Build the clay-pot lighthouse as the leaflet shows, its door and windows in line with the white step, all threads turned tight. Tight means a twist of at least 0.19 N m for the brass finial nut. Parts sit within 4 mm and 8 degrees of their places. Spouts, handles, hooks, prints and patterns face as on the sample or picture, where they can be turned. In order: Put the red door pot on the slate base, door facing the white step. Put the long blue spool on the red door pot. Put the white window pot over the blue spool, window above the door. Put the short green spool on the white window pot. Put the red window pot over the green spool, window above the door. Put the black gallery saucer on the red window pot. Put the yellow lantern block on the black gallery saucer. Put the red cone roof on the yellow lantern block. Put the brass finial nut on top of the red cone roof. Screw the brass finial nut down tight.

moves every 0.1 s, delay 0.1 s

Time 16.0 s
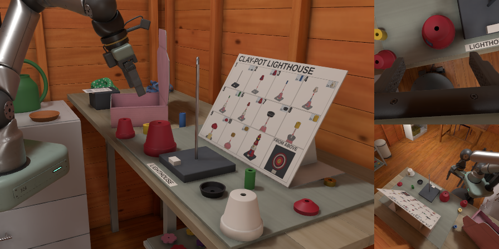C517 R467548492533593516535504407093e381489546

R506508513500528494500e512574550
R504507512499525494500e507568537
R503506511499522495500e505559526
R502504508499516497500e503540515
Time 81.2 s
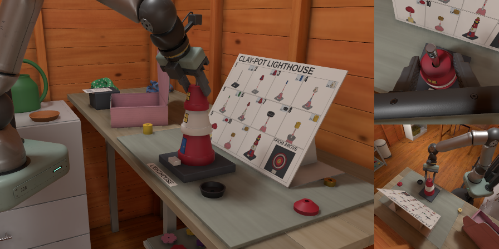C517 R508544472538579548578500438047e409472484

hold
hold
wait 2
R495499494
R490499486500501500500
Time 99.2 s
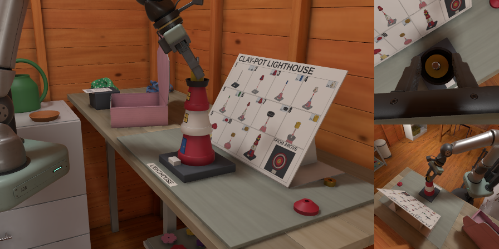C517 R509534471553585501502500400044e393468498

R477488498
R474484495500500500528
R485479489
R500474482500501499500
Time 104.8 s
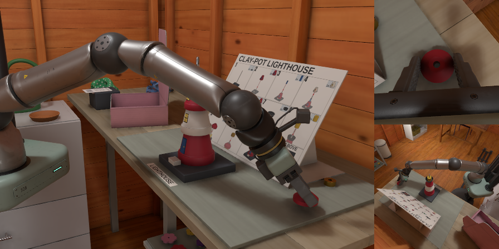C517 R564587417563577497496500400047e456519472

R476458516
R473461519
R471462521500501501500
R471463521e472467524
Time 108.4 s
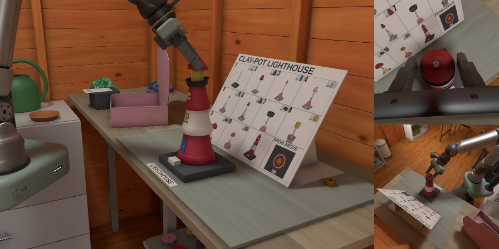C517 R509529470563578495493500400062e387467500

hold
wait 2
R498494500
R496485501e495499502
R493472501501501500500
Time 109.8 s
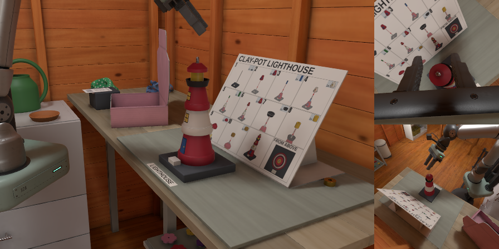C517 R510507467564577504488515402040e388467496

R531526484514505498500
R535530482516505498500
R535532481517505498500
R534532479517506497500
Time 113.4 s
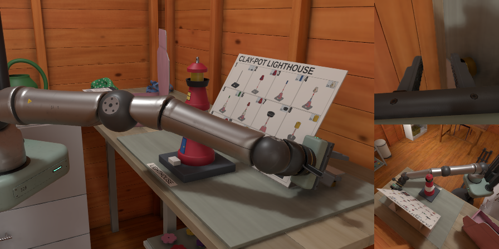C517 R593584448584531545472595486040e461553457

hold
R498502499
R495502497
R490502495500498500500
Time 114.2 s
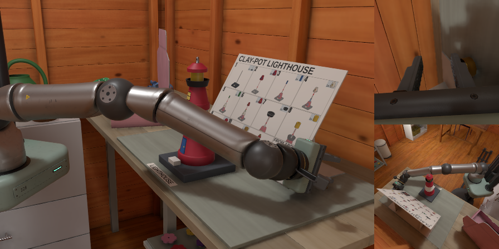C517 R586584444581530550474595484040e460546457

R476503487499491501500
R476502485499491500500
R478502485500491500500e496507485
R480502486500492501500e497510485
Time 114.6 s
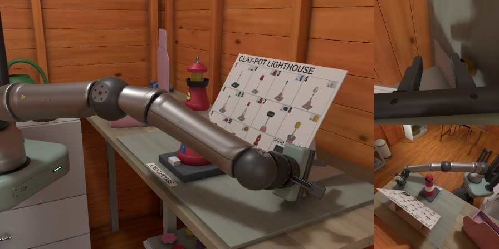C517 R577584439575531559476595481040e458544451

R483502487500493501500e495509486
R486502488
R490502492500498500500
R495502496
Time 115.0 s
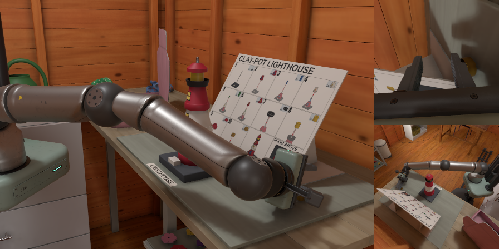C517 R569584433569531566478595479040e457546446

hold
hold
hold
R499496500499499500500
R499489500496498500503
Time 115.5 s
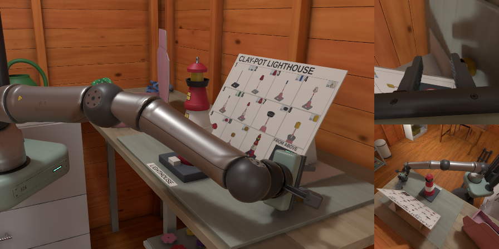C517 R568584432569530566478595479040e456546445

R498485499487495498500
R497486499479491495500
R494491497475489494500
R492495495473489494500
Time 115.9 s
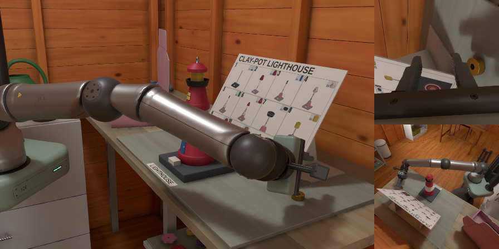C517 R567579431564543564486588455043e456543445

R491498495473489494500
R491501495473489494500
R490502496473489494500e504479525
R491503497473489494500
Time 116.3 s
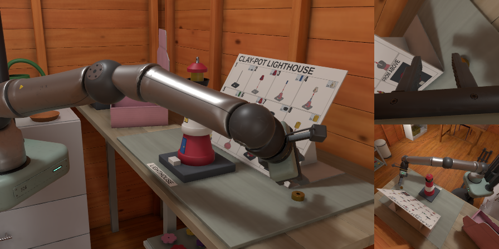C517 R563578429559562553504562422043e456534451

R492505496473489494500
R491506496473489495500
R491506497474489495500
R492506497475489495500
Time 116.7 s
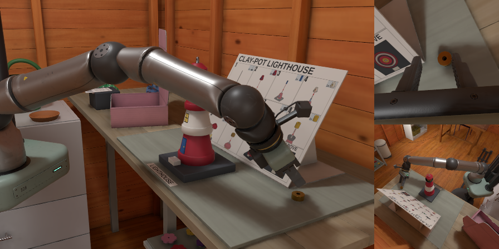C517 R559580427557573537521530407043e457526464

R492507496481492496500e500491525
R493506497489496498500
R496503498495498499500
R499501499
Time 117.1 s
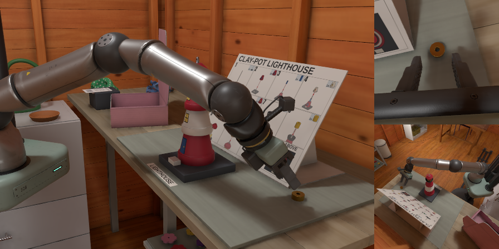C517 R555583426558578521534500406043e457521474

hold
hold
R505505502
R510511504
R515517505
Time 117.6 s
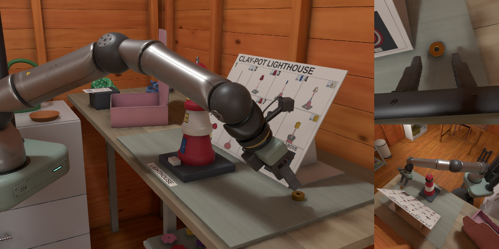C517 R556583426559578521535500406043e457521475

R518519506
R515516505
R508509503
R503504501
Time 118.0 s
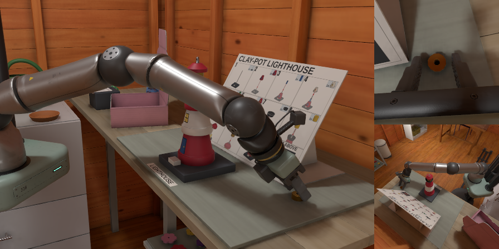C517 R563591428558578521535500406043e460529472

R501501501
hold
R500499500500500500460
R500500500500500500460
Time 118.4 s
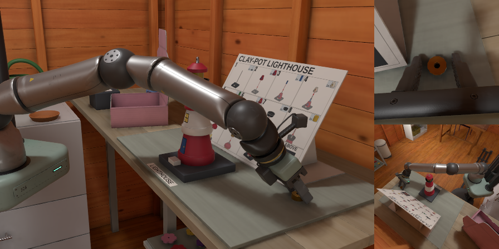C517 R564592429558578521535500406043e460530472

R500500500500500500462
hold
hold
hold
R500494500
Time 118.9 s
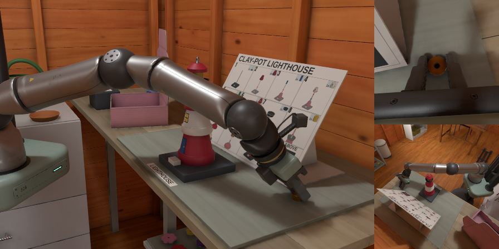C517 R564592429558578521534500406026e460530472

R499485500
R495472504
R490463508e493477513
R484458512500499500500e489472519
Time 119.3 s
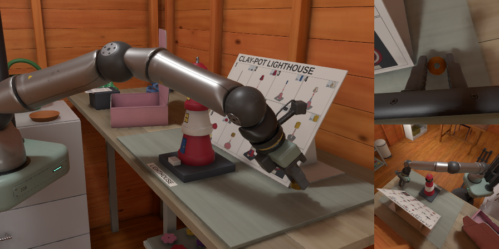C517 R562583430559578521534500406026e459526473

R480458516500498500500
R477459518500498500500
R476460520500498501500
R475462520500498501500e480469521
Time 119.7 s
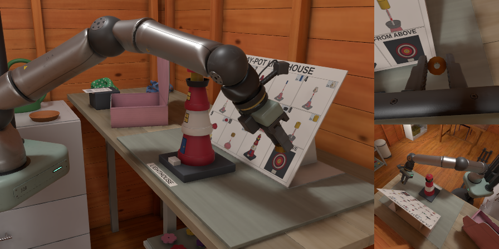C517 R553564437558578523537500407026e452511482

R474462521500498500500e478470521
R474462521500497500500e476471519
R473462520e474472517
R473463521500498501500e472473516
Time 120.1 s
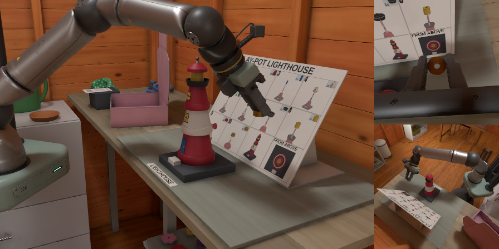C517 R541547446558578524540499408026e442497491

R473464522500498500500e471475514
R473464522500498500500e469476513
R472464522500498501500e468477512
R471465523500497501500e466478510
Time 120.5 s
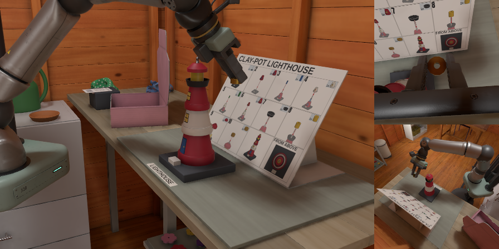C517 R529531456557578526542499409026e428486498

R471468523e464479509
R470471523500498500500e462480508
R471475523e462482506
R477486518501499500500e468487503
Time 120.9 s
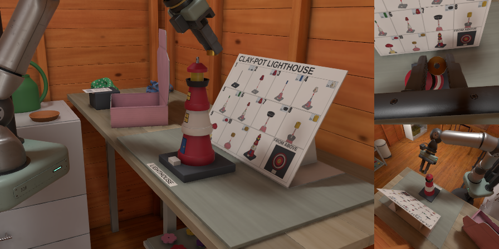C517 R516517467556578528545499411026e412476503

R483497513
R491506507
R496510504
R499507501
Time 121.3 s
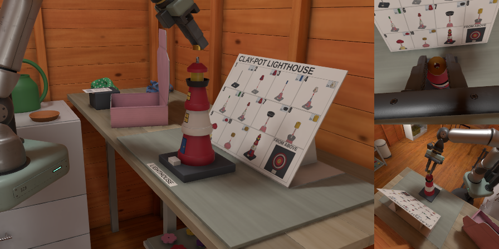C517 R509516472556578529546500411026e400471503

hold
R500500500
hold
hold
R500503500
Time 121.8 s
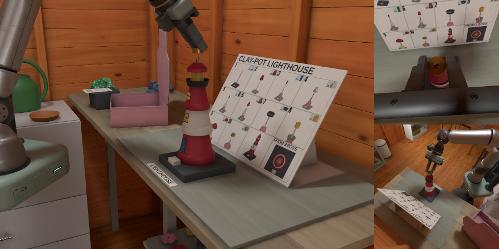C517 R509518472556578529546500411026e400471503

R500506500
R500508499
R500508499
R500508500
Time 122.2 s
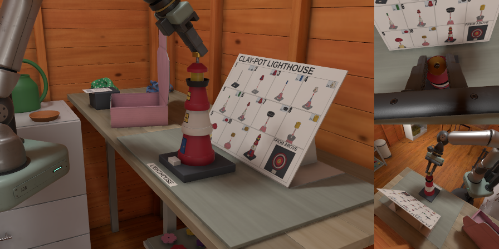C517 R509520471556578529546500411026e400471503

R500507500
hold
hold
R500501500500500500514
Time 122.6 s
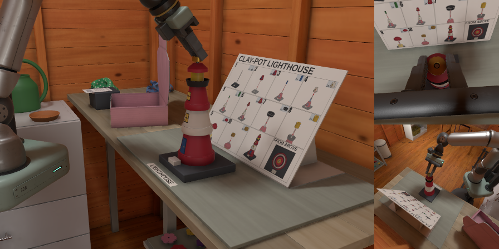C517 R509523472556578529546500411026e400471503

hold
hold
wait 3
R500501500498498504500
R499501500495495508500
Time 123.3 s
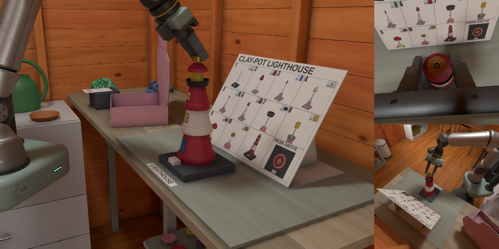C517 R509523472556578529546500411040e400471503

R500502500493494511500e523511508
R499502499492493513500
R499503500491492514500
R498502499491492514500
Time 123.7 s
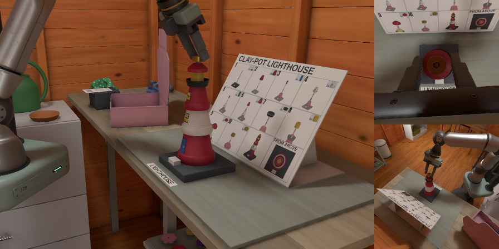C517 R509524472540588525554499416040e409476506

R498502499490493514500
R499502499490493513500
R499501500490492513500
R499501499490492512500e522517504
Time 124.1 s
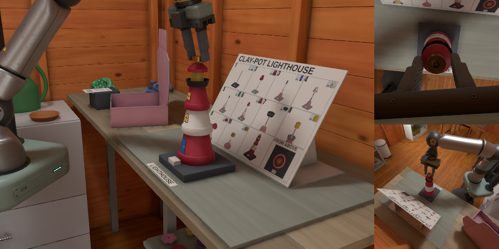C517 R508524471518597514563500423040e420482507

R499502499491494510500
R499502500493495508500
R499501499496497504500
hold
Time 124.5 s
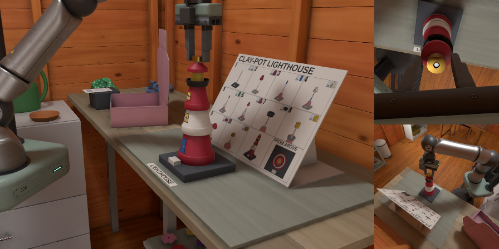C517 R507525471501600501571500429040e428488508

hold
hold
R500499499500500500460
R500498499500504500500
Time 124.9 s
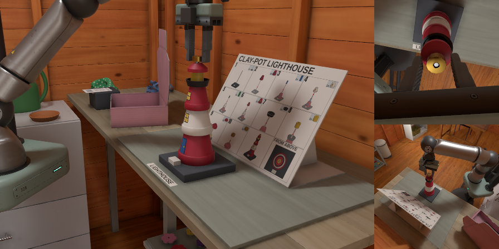C517 R507525471500600500571500430040e428488508

R501499500500522500500
R501499500500541500500
R501499500500549500500e508510509
R500499500500551500500
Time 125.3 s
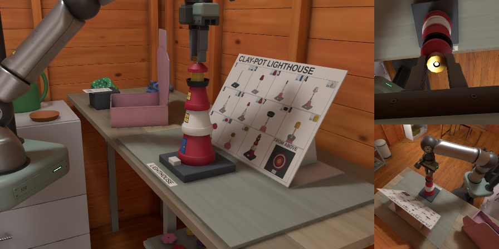C517 R507525471500600500536500407026e429489509

R500499500499552500500
R500499500499551500500
R500499500500551500500
R500499500500551500500e501501500
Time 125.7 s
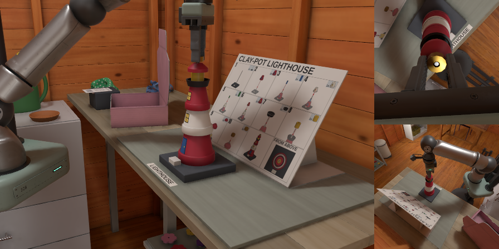C517 R507525471500600500459500409026e432493513

R500499500499551500500
R500499500500551500500e500500499
R500499500500550500500
R500499500500551500500e499498498
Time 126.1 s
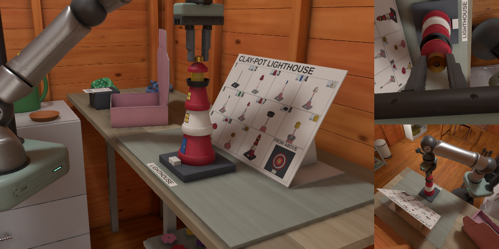C517 R507525471500600500406500465026e432494513

R500499500500551500500
R500499500500550500500e499499499
R500499500500551500500
R500499500500551500500e500500499
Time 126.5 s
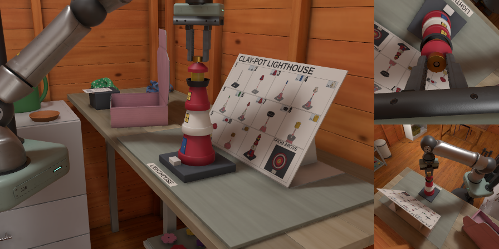C517 R507525471500600500405500532026e432494513

R500499500500551500500e499499499
R500499500500551500500e499498499
R500499500500551500500
R500499500500551500500
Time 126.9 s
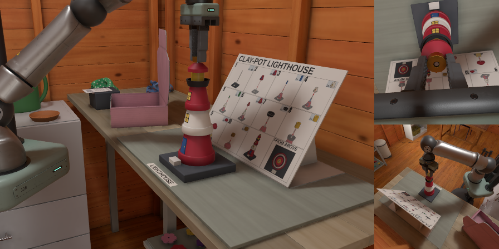C517 R507525471500600500456500590026e432494513

R500499500500551500500
R500499500499547500510
R500499500499529500509
R500499500
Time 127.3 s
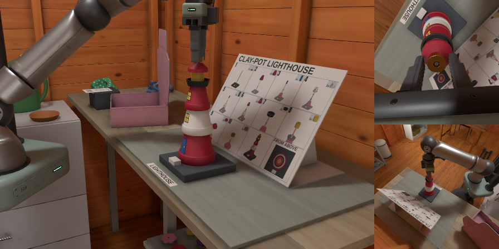C517 R507525471500600500535500594036e435497515

R500500499500501500500
hold
hold
hold
R500500500500477500500e499498499
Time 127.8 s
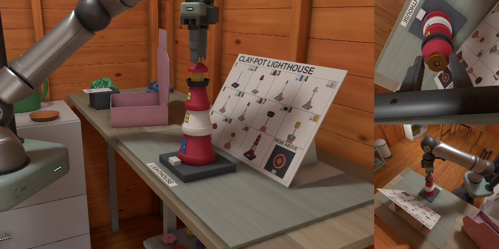C517 R507525470500600500539500592035e435497515

R500500500500454500500
R500500500500446500500
R500500500500446500500e493490493
R500500500500446500500
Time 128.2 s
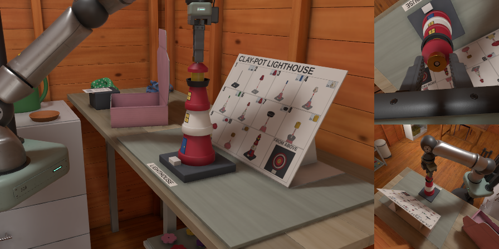C517 R507525470500600499484501599035e433494513

R500500501500446500500
R499499500500446500500e493490492
R500500500500446501500
R501500500500446501500
